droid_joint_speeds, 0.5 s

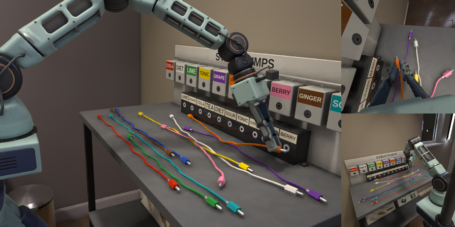R joints 0 49 -27 75 -4 40 53, 660 -296 940, 20 -46 -87, -91 -41 1, 15. Torso joints 336. Base. Camera 60 -817 1221, 46 85 -27, 88 -47 2

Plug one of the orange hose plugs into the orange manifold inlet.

[0.20, -0.32, 0.32, 0.34, -0.05, -0.33, -0.68, 1.00, 0.000, 0.000, 0.000, 0.000]
